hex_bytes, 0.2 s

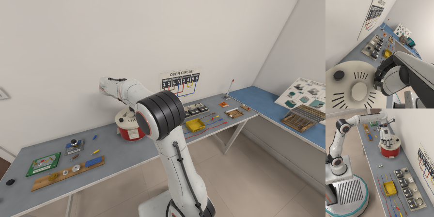R -155 506 574, 1 100 0, 94 -1 34, 18, tips 22 47 176, 34 86 178, 9 86 178, -14 57 89, -30 56 80. Camera 682, 0 61 79, 100 0 0

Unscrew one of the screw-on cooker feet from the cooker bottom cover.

8007FC8027F87FF638FAA8047F380580080080080080080080280B7E18058007EE
